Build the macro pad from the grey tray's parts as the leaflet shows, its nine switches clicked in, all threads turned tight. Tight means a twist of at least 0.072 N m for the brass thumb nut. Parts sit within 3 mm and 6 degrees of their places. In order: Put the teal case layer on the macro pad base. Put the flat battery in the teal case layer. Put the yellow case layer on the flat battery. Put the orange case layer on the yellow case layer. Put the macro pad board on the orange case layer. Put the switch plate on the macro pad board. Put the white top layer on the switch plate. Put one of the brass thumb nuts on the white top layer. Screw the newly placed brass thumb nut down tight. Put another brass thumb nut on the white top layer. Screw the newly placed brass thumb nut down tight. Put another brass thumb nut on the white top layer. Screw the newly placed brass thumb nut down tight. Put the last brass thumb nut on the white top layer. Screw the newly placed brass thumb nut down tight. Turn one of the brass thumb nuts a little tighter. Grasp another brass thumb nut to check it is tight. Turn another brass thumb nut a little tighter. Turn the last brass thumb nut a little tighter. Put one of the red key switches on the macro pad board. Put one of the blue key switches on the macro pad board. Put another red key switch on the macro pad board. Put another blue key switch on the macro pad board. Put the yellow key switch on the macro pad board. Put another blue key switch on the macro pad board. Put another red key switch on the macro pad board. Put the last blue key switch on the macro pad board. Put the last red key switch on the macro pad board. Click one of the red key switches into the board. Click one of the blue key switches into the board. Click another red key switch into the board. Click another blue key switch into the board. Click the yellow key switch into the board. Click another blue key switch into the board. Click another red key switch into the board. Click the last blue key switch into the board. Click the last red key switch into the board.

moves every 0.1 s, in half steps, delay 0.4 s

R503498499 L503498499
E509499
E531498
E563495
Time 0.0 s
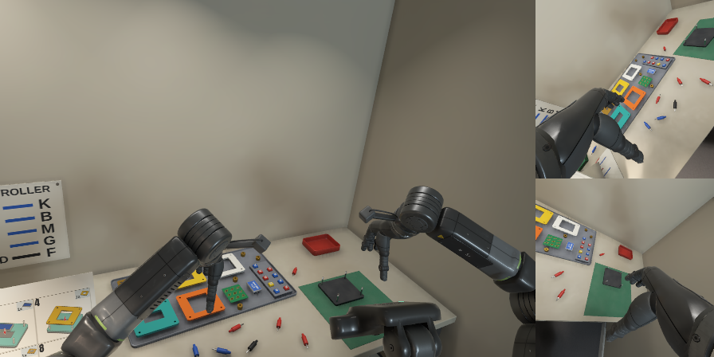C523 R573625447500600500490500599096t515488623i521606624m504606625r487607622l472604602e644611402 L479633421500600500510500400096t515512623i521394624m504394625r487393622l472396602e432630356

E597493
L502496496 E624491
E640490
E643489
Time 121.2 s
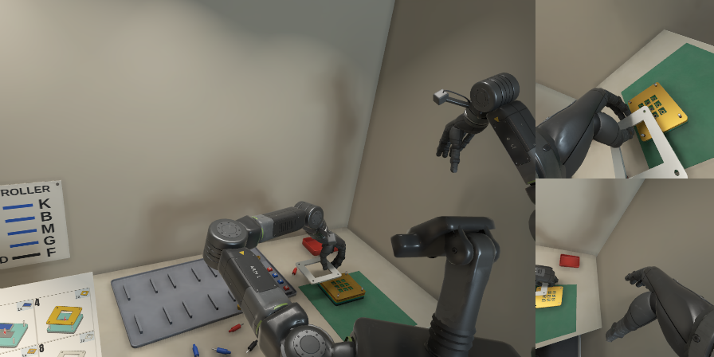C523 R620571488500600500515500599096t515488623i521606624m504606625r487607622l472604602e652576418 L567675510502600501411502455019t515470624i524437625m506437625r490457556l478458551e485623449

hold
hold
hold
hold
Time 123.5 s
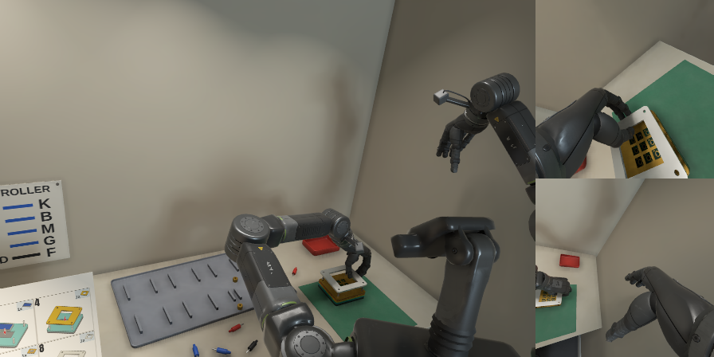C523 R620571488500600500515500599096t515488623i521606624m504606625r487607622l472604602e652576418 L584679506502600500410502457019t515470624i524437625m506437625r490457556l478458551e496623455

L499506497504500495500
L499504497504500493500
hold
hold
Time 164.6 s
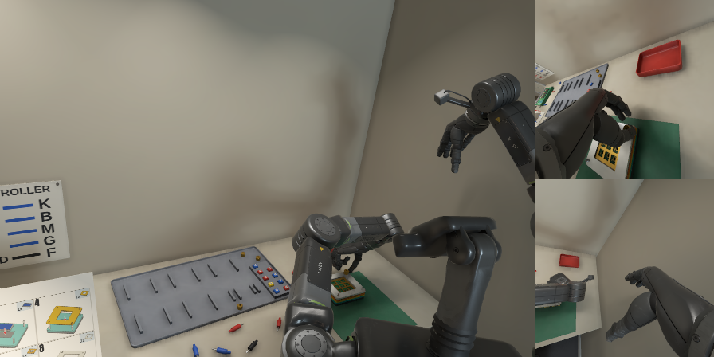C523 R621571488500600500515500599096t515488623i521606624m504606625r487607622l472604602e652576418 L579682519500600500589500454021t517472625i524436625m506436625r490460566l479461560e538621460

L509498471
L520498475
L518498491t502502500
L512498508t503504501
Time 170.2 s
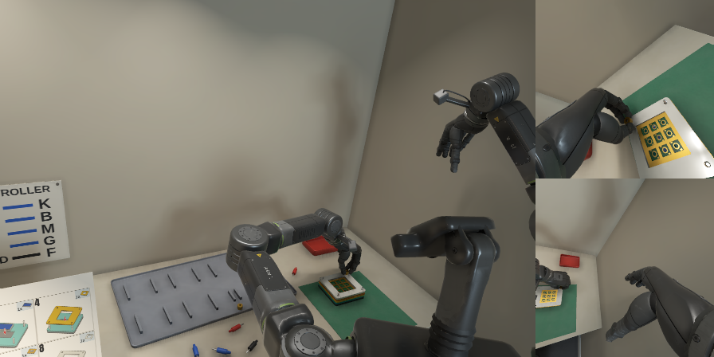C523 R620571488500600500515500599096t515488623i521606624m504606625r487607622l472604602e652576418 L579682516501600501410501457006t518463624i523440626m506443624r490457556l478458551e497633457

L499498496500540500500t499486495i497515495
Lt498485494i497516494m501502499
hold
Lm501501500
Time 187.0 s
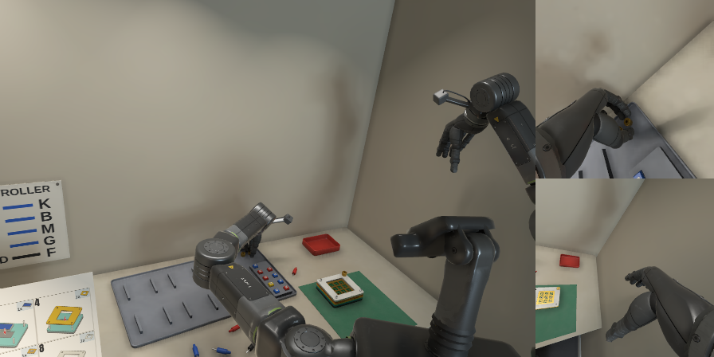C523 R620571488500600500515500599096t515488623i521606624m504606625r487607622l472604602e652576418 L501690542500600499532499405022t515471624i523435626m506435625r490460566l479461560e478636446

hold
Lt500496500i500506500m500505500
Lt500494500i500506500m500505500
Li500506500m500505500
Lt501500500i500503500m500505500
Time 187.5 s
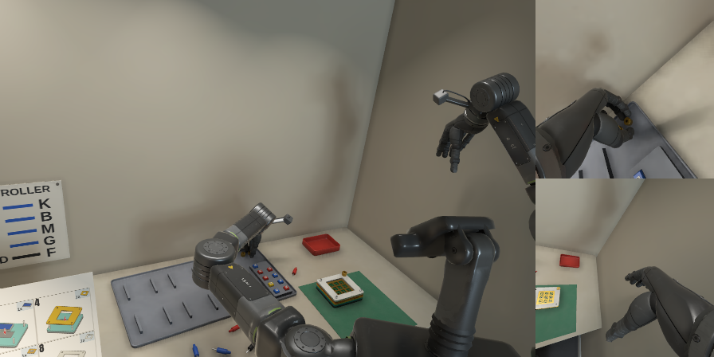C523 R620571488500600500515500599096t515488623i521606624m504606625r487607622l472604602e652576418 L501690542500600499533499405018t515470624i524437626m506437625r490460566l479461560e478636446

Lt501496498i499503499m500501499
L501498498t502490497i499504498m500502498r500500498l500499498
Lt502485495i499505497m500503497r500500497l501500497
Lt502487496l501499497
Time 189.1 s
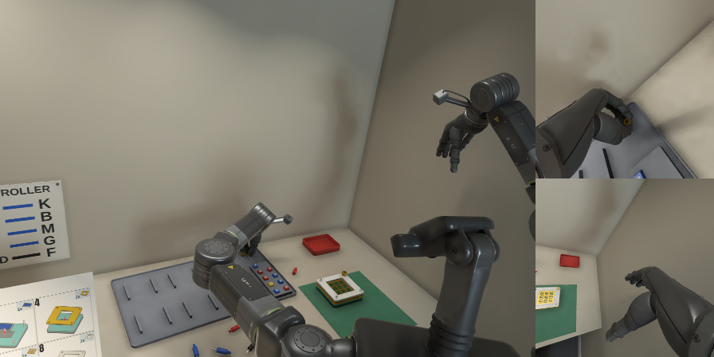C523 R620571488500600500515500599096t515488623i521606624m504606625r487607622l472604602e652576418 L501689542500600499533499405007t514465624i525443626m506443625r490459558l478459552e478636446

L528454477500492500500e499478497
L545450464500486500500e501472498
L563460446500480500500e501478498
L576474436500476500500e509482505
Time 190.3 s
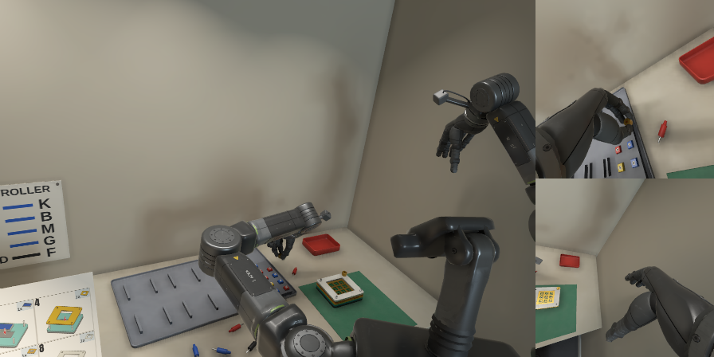C523 R620571488500600500515500599096t515488623i521606624m504606625r487607622l472604602e652577418 L528676520500600501559500419007t514465624i524443625m506443625r490457555l478458551e481627447

L590498425498472499500e582454525
L590498425498472499500e590442519
L584500430498474499500e591438511
L573500439500476500500e593438504
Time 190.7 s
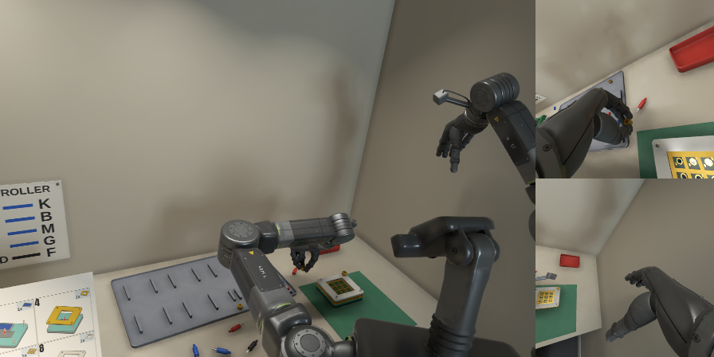C523 R620571488500600500515500599096t515488623i521606624m504606625r487607622l472604602e652576418 L545676506500600501574501432007t514465624i524443625m506443625r490457555l478458551e491626453

L555502452500480500500e574448498
L537500469498488499500e552462495
L515500484498494499500e526480496
hold
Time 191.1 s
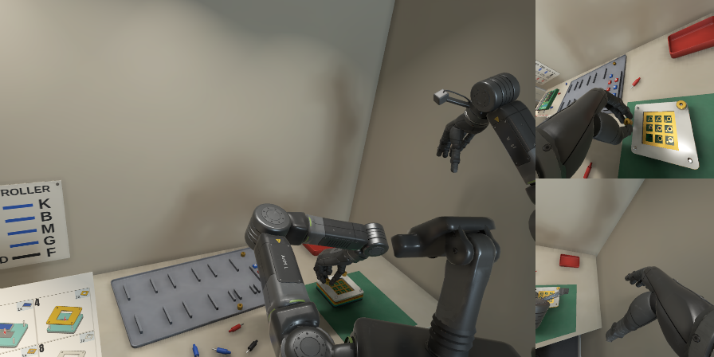C523 R621571488500600500515500599096t515488623i521606624m504606625r487607622l472604602e652576418 L562677492500600501585500447007t514465624i524443625m506443625r490457555l478458551e508615457

hold
Lt503489496i498508497
L501498498
hold
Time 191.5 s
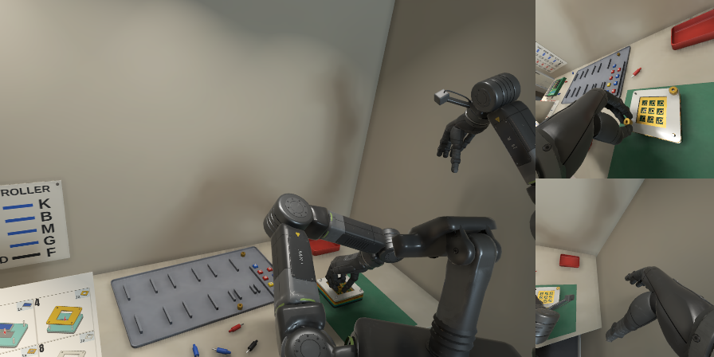C523 R621571488500600500515500599096t515488623i521606624m504606625r487607622l472604602e652576418 L569677487500600500589500454007t514465624i524443625m506443625r490457555l478458551e519607456

L501498498
hold
hold
hold
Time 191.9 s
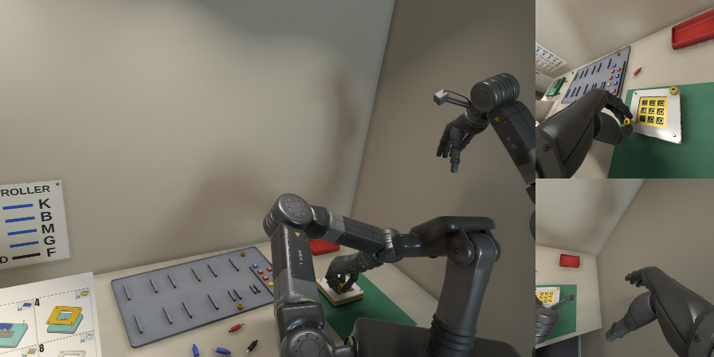C523 R621571488500600500515500599096t515488623i521606624m504606625r487607622l472604602e652576418 L569677487500600500589500454007t514465624i524443625m506443625r490457555l478458551e519607456

hold
L498498499
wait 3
L499500496
L496502492501500503500e506488495
L493504489503500503500e508484494
L493506487503500503500e508484494
L493508487503500503500e507494498
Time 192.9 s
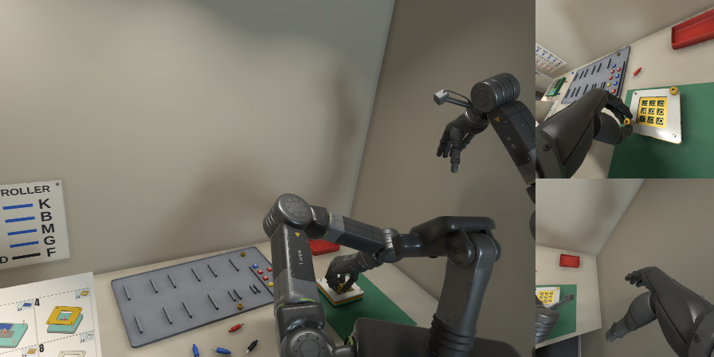C523 R621571488500600500515500599096t515488623i521606624m504606625r487607622l472604602e652576418 L569677487500600500589500454007t514465624i524443625m506443625r490457555l478458551e519607456

L495508490501500503500e504498499
L496508492501502503500
L497508497499508502500
L499506497500518500500
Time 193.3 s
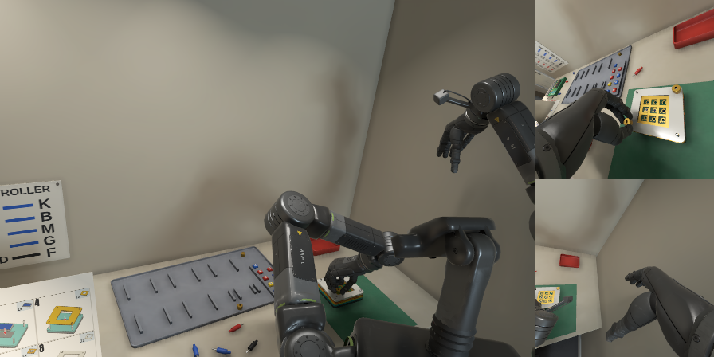C523 R621571488500600500515500599096t515488623i521606624m504606625r487607622l472604602e652577418 L568679485498600501589502454007t514465624i524443625m506443625r490457555l478458551e520605455

L499506497500528500500
L499506497500536500500
L499502497500538500500
L499500497500532500500t502489497i498508497m501502499
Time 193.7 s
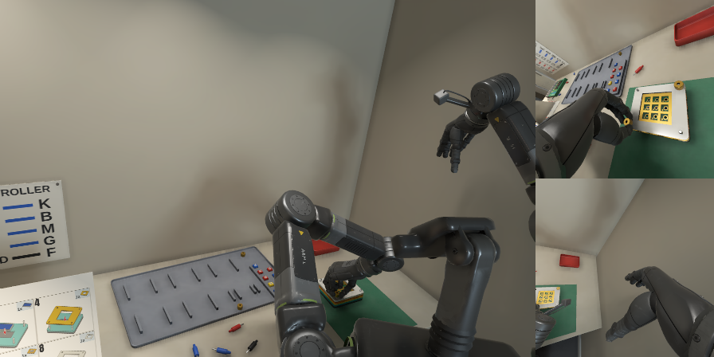C523 R621571488500600500515500599096t515488623i521606624m504606625r487607622l472604602e652577418 L567680484497600502588504452007t514465624i524443625m506443625r490457555l478458551e520604455

L499500497500522500500
L499500497500512500500
hold
hold
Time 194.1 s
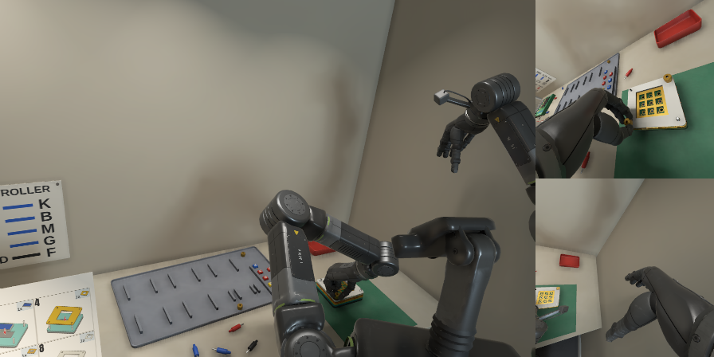C523 R621571488500600500515500599096t515488623i521606624m504606625r487607622l472604602e652577418 L567682484497600503575504434007t515465624i524443625m506444624r490457555l478458551e516604455

hold
Lt500494499i499504499m500501500
Lt500501500i500501500m500501500
Li500499500m500499500
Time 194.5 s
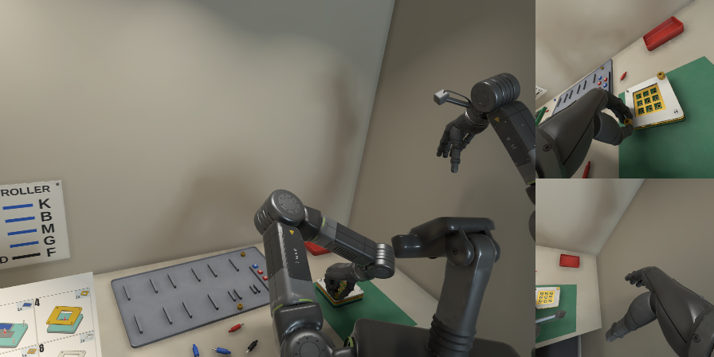C523 R621571488500600500515500599096t515488623i521606624m504606625r487607622l472604602e652577418 L567682484498600503568504427007t515465624i524443625m507444624r490457555l478458551e513604454

Lt500502500i500498500m500498500
Lt500502500i500498500m500497500
Lt500502500i500497500m500496500
Lt500503500i500497500
Lt500501500i500496500m500497500r500501502l500501501
Lm500497501r500502504l500502504
Li499499500r501504505l501503504
L498498508499498497500r500501506l501501505
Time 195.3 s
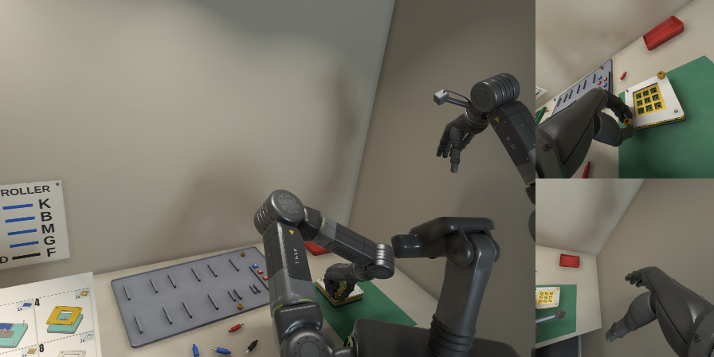C523 R621571488500600500515500599096t515488623i521606624m504606625r487607622l472604602e652577418 L567682484498600503568504427014t515469624i524440626m507441625r490457555l478458551e513604454

L495498524495494496500r500500503
L493496523495490496500r500500502l500500503
L491496508497488497500r500500502e501496498
L490498491500488500500l500500502e501494498
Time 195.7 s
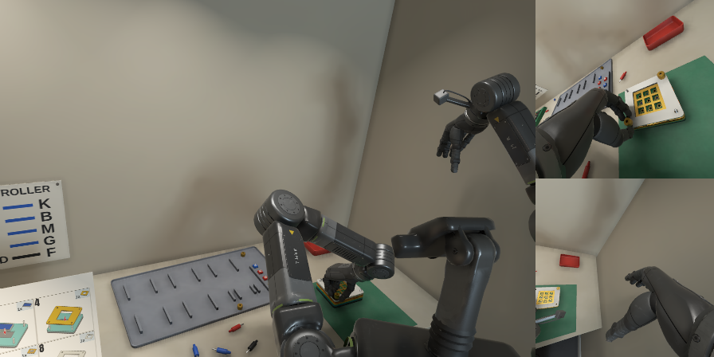C523 R620571488500600500515500599096t515488623i521606624m504606625r487607622l472604602e652577418 L567682484498600503568504427018t515470624i524436626m507437625r490459559l478460554e513604454

L488498484500488500500t499495499r500500502
L484498485500488500500t499494499r500500502l501500501
L483498488500488500500t499493499
L490498484502488501500
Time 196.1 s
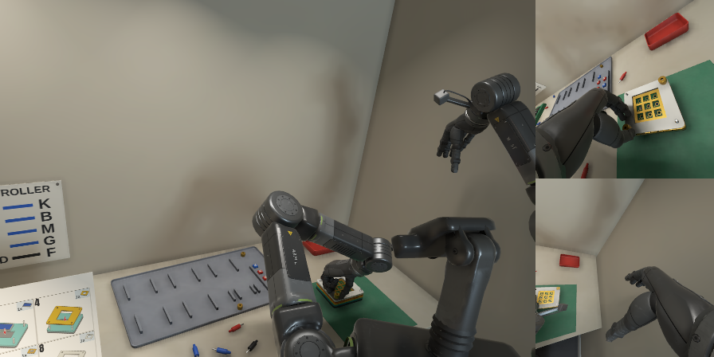C523 R621571488500600500515500599096t515488623i521606624m504606625r487607622l472604602e652577418 L566682487500600500572500430023t516474625i523437626m507437625r490460563l478461558e513605454

L509498471502488501500t500492498
L520498470500488500500
L516498488500488500500t500499500
L513498506499488502500t500503501
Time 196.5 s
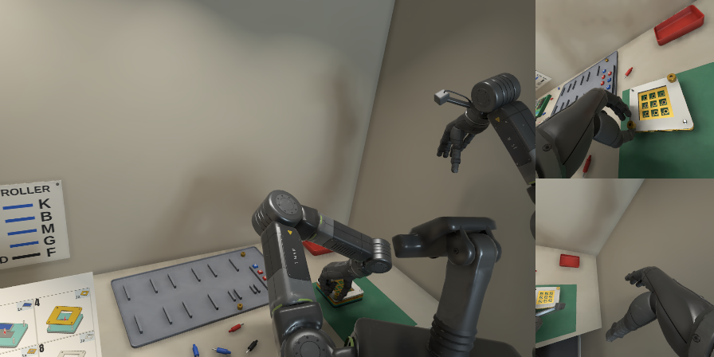C523 R621571488500600500515500599096t515488623i521606624m504606625r487607622l472604602e652576418 L564682485500600500577500436022t515474625i523437626m507437625r490460566l479461559e512604454

L517498512500490500500i500501499
L519498514500490500500t500503500
L513498519500490500500i500503499
L508496521500490500500
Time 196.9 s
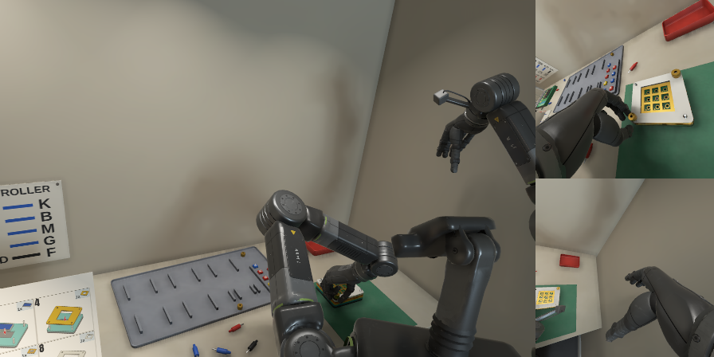C523 R620571488500600500515500599096t515488623i521606624m504606625r487607622l472604602e652576418 L566682481500600501582500443016t515466623i524435626m507437625r490460566l479461559e515605455

L509496518500490500500
L500498513500490500500m500502499
L477498507i500499500e482496497
L466498502
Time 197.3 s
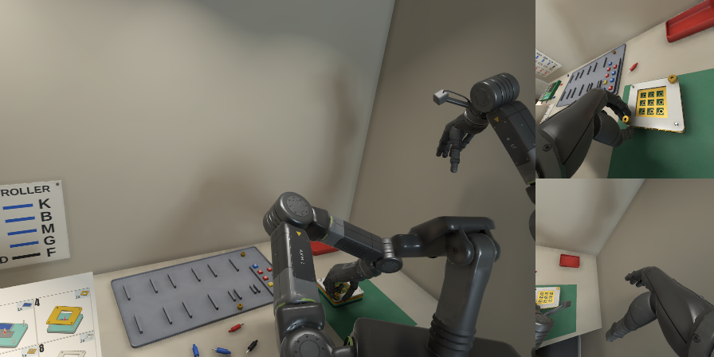C523 R620571488500600500515500599096t515488623i521606624m504606625r487607622l472604602e652576418 L568682484500600500586500449020t515470624i524435625m507435626r490460566l479461559e519606456

L475498492
L490498484
L491498481t498496500
L489498482500500500500t497496499
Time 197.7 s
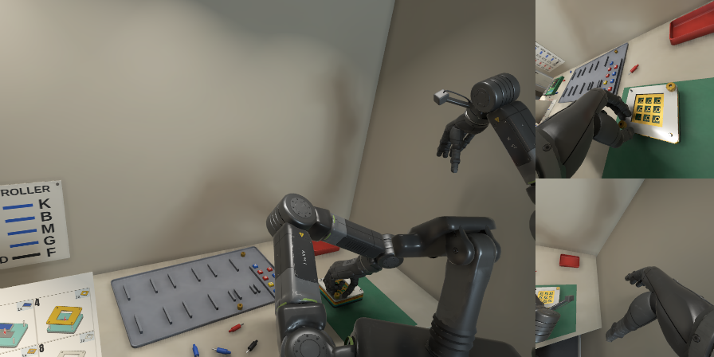C523 R621571488500600500515500599096t515488623i521606624m504606625r487607622l472604602e652576418 L568682487500600500589500454019t515470624i524437625m507436625r490460566l479461559e520607456

L484498485t496494499
L493500483t496493499
L511500472t497492499
L522498475
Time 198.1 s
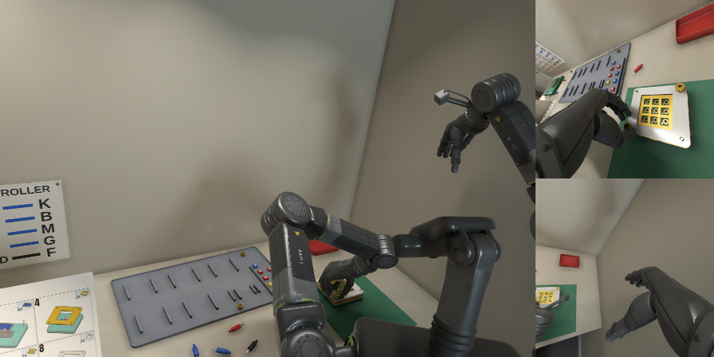C523 R621571488500600500515500599096t515488623i521606624m504606625r487607622l472604602e652576418 L565682486500600500589500454023t518474625i524436625m507436625r490460566l479461559e517606456

L518498491t501500500
L512496508t502503500
L514498515
L516498517i500502500
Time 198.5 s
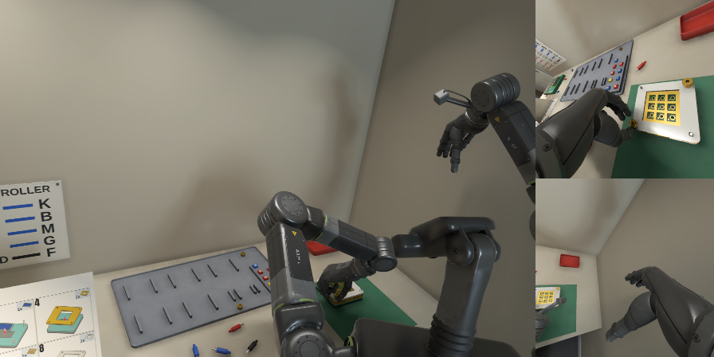C523 R620571488500600500515500599096t515488623i521606624m504606625r487607622l472604602e652576418 L564682482500600500589500455018t513469624i524436625m507436625r490460566l479461559e516605455

L511498520
L506496521i500504500
L509496518i500501500m500501500
L501498511
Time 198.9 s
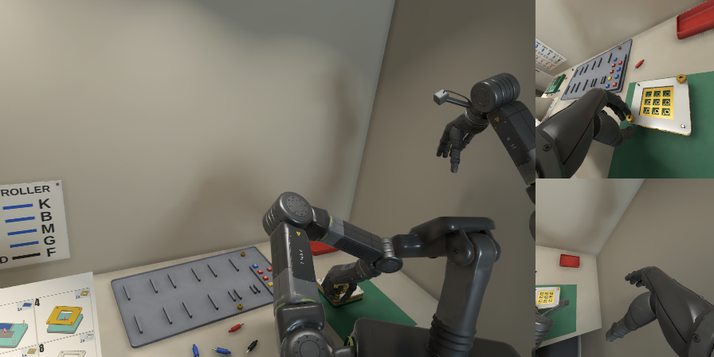C523 R620571488500600500515500599096t515488623i521606624m504606625r487607622l472604602e652576418 L567682482500600500589500455019t515469624i524434626m507436625r490460566l479461559e519606456

L477498507i500499500e482496497
L466498502m500502499e475492494
L475498492
L490498484
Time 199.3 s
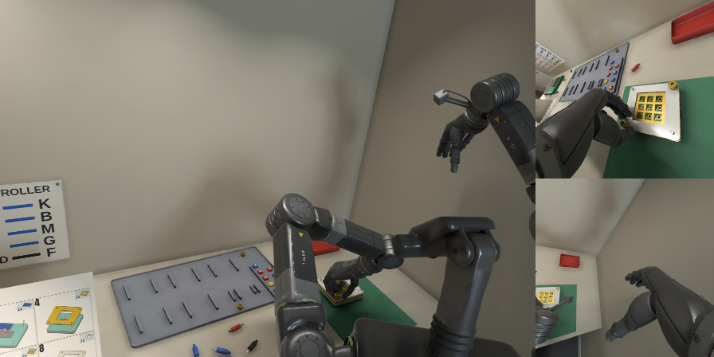C523 R620571488500600500515500599096t515488623i521606624m504606625r487607622l472604602e652576418 L569682486500600500589500454019t515470624i524437626m506434626r490460566l479461559e521607456

L491498481m500499500
L489498482t496496500
L484500485
L493500481t496493499
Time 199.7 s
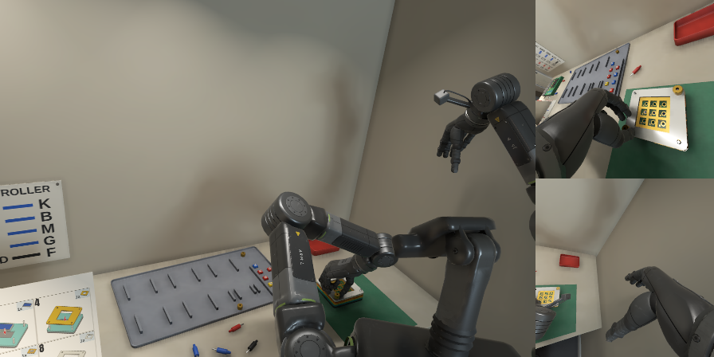C523 R621571488500600500515500599096t515488623i521606624m504606625r487607622l472604602e652576418 L566682487500600500589500454022t517473625i524436626m506437625r490460566l479461559e518606456

L511500472t497492498
L521498471
L517498480t501500500
Lt502502501
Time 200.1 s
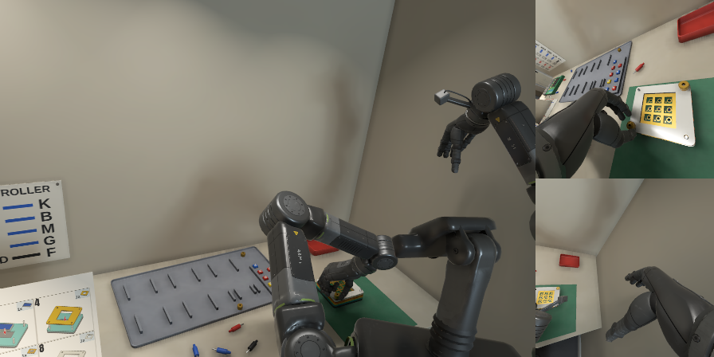C523 R621571488500600500515500599096t515488623i521606624m504606625r487607622l472604602e652576418 L564682484500600500589500454024t516475625i524436626m506436625r490460566l479461559e516605455

hold
Lt501502500
L500498500i499502499
L500498506
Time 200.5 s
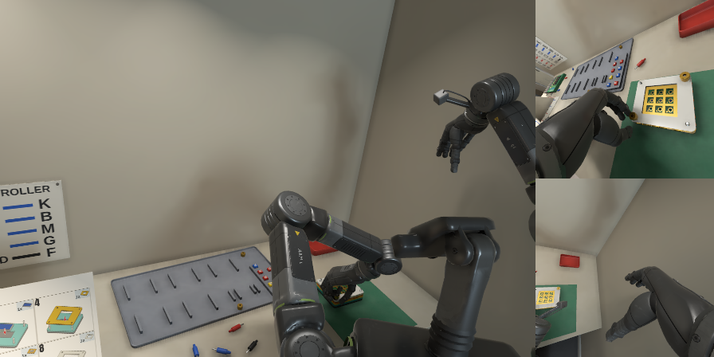C523 R620571488500600500515500599096t515488623i521606624m504606625r487607622l472604602e652576418 L566682480500600500589500454017t513467624i524435626m506436625r490460566l479461559e518605455

L502498513i500503499
L510498514
L519498514
L516496517
L510496522
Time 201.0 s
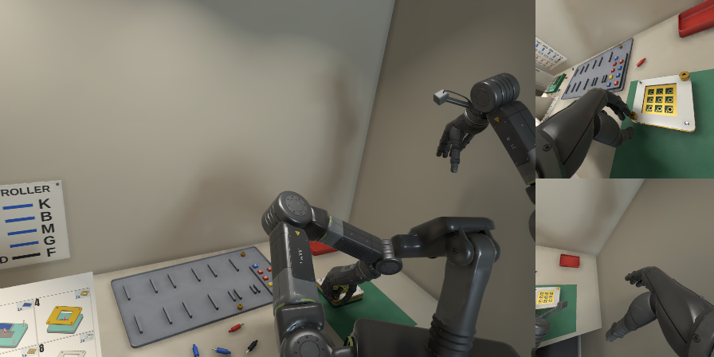C523 R620571488500600500515500599096t515488623i521606624m504606625r487607622l472604602e652576418 L566682480500600500589500454020t515470624i523435625m506436625r490460566l479461559e518605455

L509496519m500501500
L508498515i500500501
L489498509i500499501m500503500
L467498505
